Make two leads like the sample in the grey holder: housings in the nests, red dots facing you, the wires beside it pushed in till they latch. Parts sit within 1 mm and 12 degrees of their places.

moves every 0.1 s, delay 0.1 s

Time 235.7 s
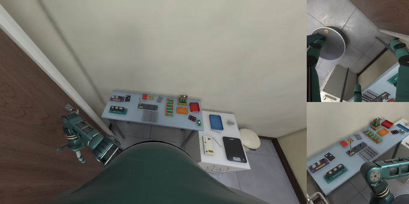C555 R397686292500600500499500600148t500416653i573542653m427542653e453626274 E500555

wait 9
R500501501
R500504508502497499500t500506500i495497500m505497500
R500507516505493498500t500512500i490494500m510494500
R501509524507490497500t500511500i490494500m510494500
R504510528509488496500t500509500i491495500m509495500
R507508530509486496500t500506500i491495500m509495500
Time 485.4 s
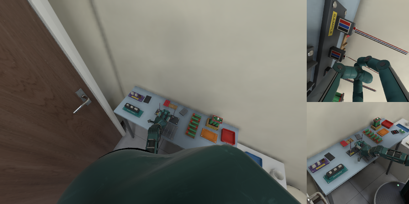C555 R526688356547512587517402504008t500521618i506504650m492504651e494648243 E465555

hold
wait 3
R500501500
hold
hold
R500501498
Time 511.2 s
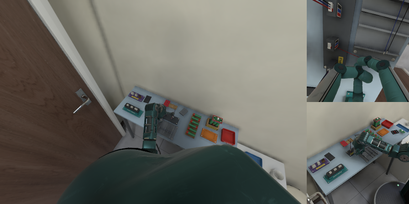C555 R512697348502600502428503431008t500522618i506504650m493504650e495643268 E465555

Ri501501501m499500501
Ri504502502m497502502
Rt500501501i504502502m497502502
hold
hold
Rt500499500
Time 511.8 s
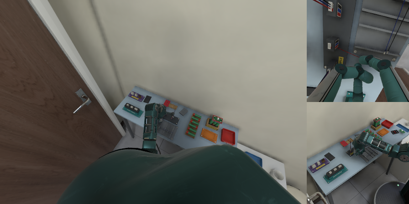C555 R512697348502600503428503431013t500522618i510506652m490506652e495643268 E465555

hold
hold
Rt500500499
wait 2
R500502500500498499500
R500505500500496499500
R500506499500497500500t500500501
R501506499
R500506500t500500502
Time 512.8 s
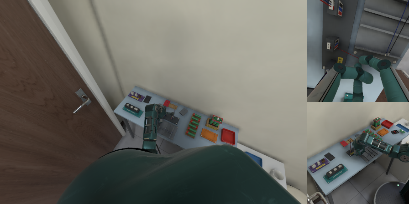C555 R512699348503600503431504428014t500522618i510506652m490506652e495644267 E465555

R499504501t500500503
R499502501500502500500
R498500502500504500500t500500502
R498500502500506500500t500500498
R498500503500506500500t500500499
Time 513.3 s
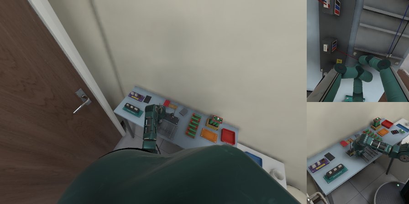C555 R512701348503600503428504431014t500522621i510506652m490506652e495643269 E465555

R498500503500505500500
R498501502500504500500
R498502501500504500500t500500501
R498502501500504500500t500500501
R499501501t500500502
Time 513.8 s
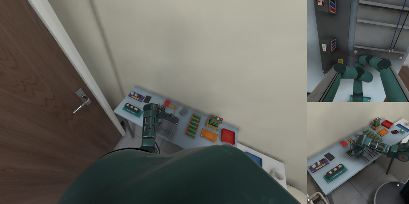C555 R511701349503600502422504438014t500522621i510506652m490506652e494642271 E465555

R500501501500501500500
Rt500500498
Rt500500499
Rt500500499
hold
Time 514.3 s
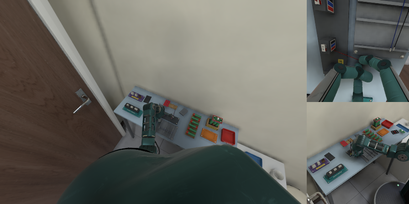C555 R511702350503600502421504439014t500522621i510506652m490506652e494642271 E465555

Rt500500501
Rt500500502
hold
Rt500500498
Rt500500499
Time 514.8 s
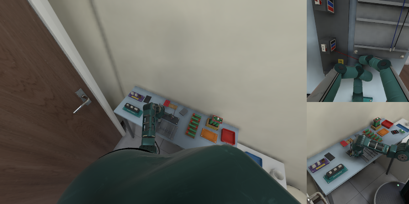C555 R511702350503600502421504439014t500522622i510506652m490506652e494642271 E465555

R499500500500501500500t500500499
R499500501500502500500
R499499502500504500500t500500501
R499499502500505500500t500500502
R498500502500504500500
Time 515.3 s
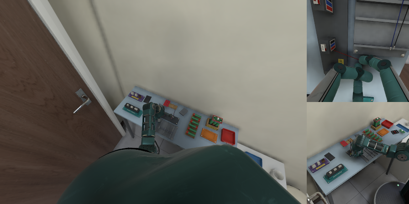C555 R510702350503600502418504442014t500522622i510506652m490506652e494642273 E465555

Rt500500499
R500500500500500500500t500500499
R501499499500497500500
R502500497500494500500
R503500496500493500500t500500501
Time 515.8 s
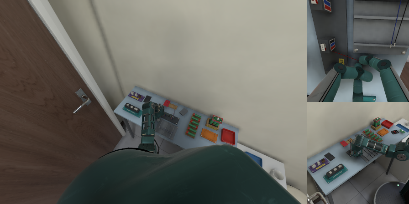C555 R510702350503600502418504443014t500522621i510506652m490506652e494642273 E465555

R503500497500494500500t500500502
R501500499
Rt500500499
Rt500500499
hold
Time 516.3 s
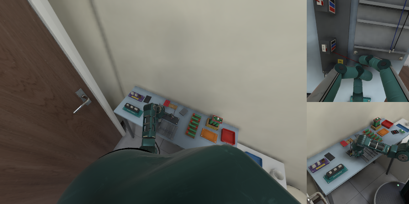C555 R511702349503600502423504437014t500522622i510506652m490506652e494642271 E465555

hold
hold
Rt500500501
hold
Rt500500499
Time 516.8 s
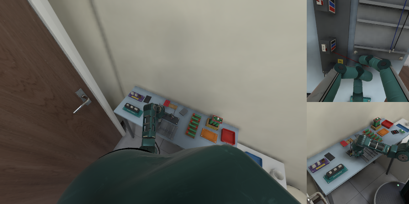C555 R511702349503600502423504437014t500522623i510506652m490506652e494642271 E465555

Rt500500499
hold
hold
Rt500500501
Rt500500502
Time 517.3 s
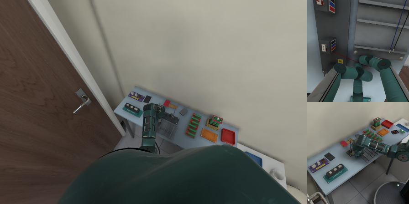C555 R511702349503600502423504437014t500522622i510506652m490506652e494642271 E465555

Rt500500501
Rt500500499
R499500501t500499499
R499500502t500500499
hold
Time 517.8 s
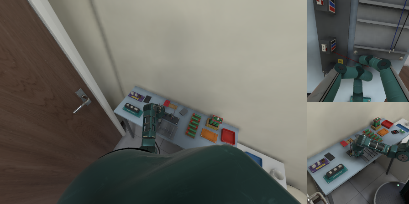C555 R511702349503600502423504437014t500522622i510506652m490506652e494642271 E465555

R500501501t500500501
R500502500
hold
Rt500500499
hold
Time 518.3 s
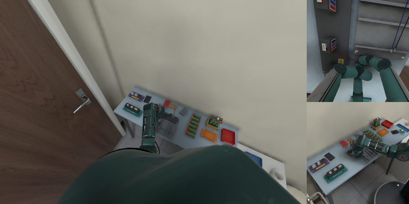C555 R511702350503600502423504437013t500522622i510506652m490506652e494642271 E465555

Ri501501501m499501501
Rm498501501
Rt500500501
Rt500500502m497502501
Rt500500501i498499500m501499500
Rt500500499m502499500
Rt500500499
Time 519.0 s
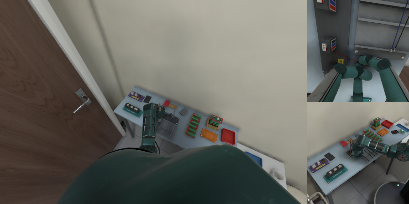C555 R511702350503600502423504437013t500522623i509505652m490506652e494642271 E465555

Rt500500499i498499500m502499500
Rm502499500
hold
hold
hold
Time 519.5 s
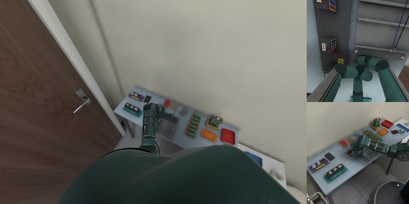C555 R511702350503600502423504437010t500522622i508504653m492505653e494642271 E465555

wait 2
R500499500t500499500i501501500m499500500
R500497500
R500496501t500500499
R500496500
Rt500499500
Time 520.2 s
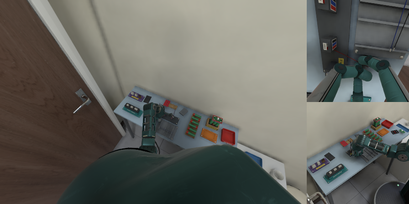C555 R511701350503600502423504437011t500522622i509505653m491505653e494642271 E465555

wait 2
Rt500500499
Ri501501500m499501500
Rt500501499
Rt500501498
Rm499501500
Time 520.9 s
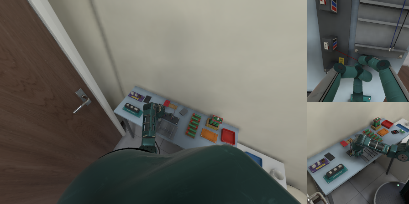C555 R511701350503600502423504437012t500521621i510506653m491505653e494642271 E465555

Rt500501499
hold
Rt500500501
Rt500500502
hold
Rt500500502
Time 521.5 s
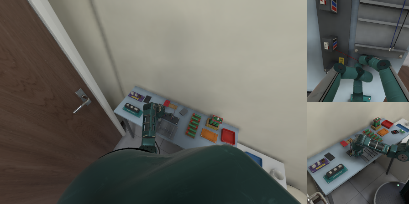C555 R511701350503600502423504437014t500522621i510506653m490506653e494642271 E465555

Rt500500499
Rt500500499
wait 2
R500501500t500500501
R500503500t500500502
R500504500t500500503
R500503500
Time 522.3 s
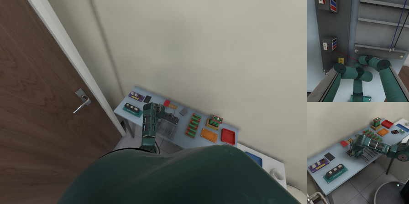C555 R511701350503600502423504437014t500522622i510506653m490506653e494642271 E465555

R500502500t500500499
Rt500500499
R500501500i501501500
hold
Ri502501500
Rt500500501m499501500
Ri502501501
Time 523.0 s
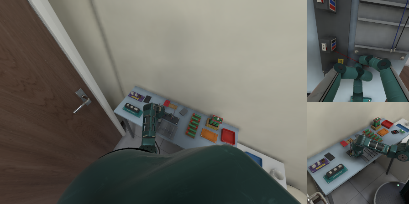C555 R511702350503600502423504437014t500522623i511506652m490506652e494642271 E465555

Rt500500499m498501501
Rt500500499i498499500m502499500
hold
hold
Rt500500501i498499500m502499500
Rt500500502i498499500m502499500
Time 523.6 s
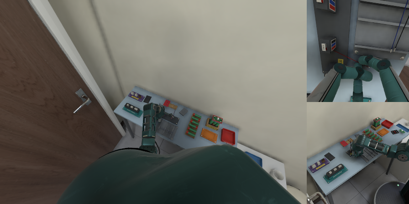C555 R511702350503600502423504437012t500522622i509505652m492505652e494642271 E465555

Rt500500501i498499500m502499500
Rt500500499i498499500m502499500
hold
hold
hold
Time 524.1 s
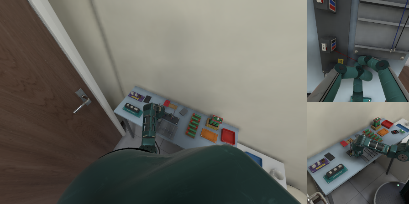C555 R511702350503600502423504437010t500522623i508504653m493504653e494642271 E465555

R500499500
R500497500
R500496500t500499501m500500499
R500497500t500499500
R500498500i498499499
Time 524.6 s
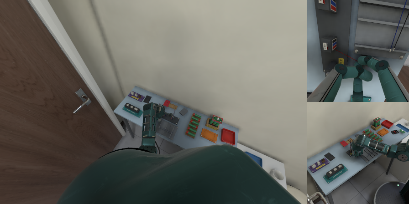C555 R511701350503600502423504437010t500522623i508504653m493504652e494642271 E465555

hold
Rt500500499i497499499m501499500
Rt500501498m502499500
hold
R498497499
